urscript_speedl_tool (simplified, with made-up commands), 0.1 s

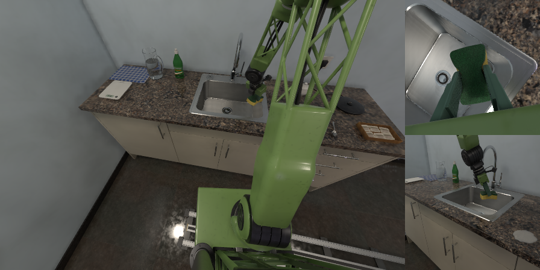R 347 572 713, 33 91 25, 60 0 -80, 39. Base. Camera 1569, 0 81 59, 100 0 0

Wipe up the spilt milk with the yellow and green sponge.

speedl(in_tool([0.000, 0.000, 0.000, 0.00, 0.00, 0.00]), a=5)
rq_move(162)
set_base([0.013, 0.036, -0.54])
